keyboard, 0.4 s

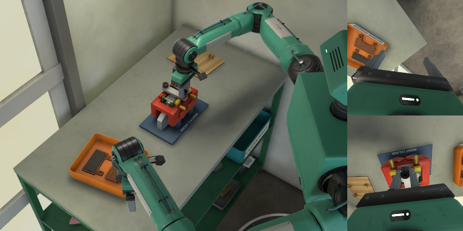R 40 1238 1233, 0 100 0, -58 0 -81, 23. L -128 1213 761, 0 100 0, 3 0 -100, 110. Base. Camera 1415, 0 74 67, 100 0 0

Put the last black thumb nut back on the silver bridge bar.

R> d1 f3 x23
